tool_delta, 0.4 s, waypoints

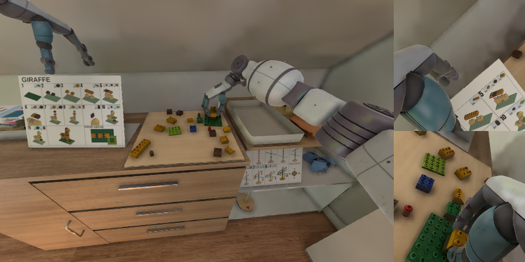R 89 344 635, 0 100 0, -100 0 8, 25, tips 21 34 153, 29 79 155, 5 80 154. L -437 84 505, 0 100 0, -20 0 -98, 119, tips 21 14 152, 30 -130 154, 6 -130 154. Base. Camera 1251, 0 59 80, 100 0 0

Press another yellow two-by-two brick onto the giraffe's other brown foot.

R499499510500500500486t503530490i500480493m501490496 L500500500 B500500500
